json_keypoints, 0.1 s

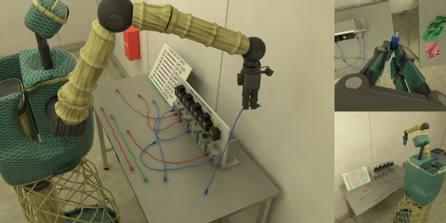R 735 -495 594, 8 -6 -100, -43 -90 2, 13. Base. Camera 35 -1336 1368, 31 73 -61, 92 -39 0
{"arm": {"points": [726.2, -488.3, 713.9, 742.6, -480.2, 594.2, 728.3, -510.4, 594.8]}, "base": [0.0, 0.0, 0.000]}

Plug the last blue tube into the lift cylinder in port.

{"arm": {"points": [726.2, -487.5, 714.8, 739.7, -485.3, 595.1, 731.1, -503.4, 595.5]}, "base": [-0.1, 0.0, -0.001]}
